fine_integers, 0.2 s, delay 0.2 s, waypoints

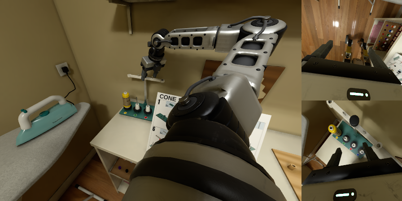R 320 -598 287, 36 -23 -90, -54 -84 0, 66. L 341 146 310, 0 0 -100, 0 -100 0, 110. Base. Head -66 35. Camera 77 -80 536, 33 -74 -58, -91 -41 0
31978,-59801,28747,28281,-8261,6403,6560,34095,14602,31033,-31414,2,28,11000,0,0,0,-11480,6193

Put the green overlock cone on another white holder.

31973,-59818,28726,28298,-8228,6418,6560,34095,14602,31033,-31409,5,12,11000,-6157,602,-2027,-11463,6189
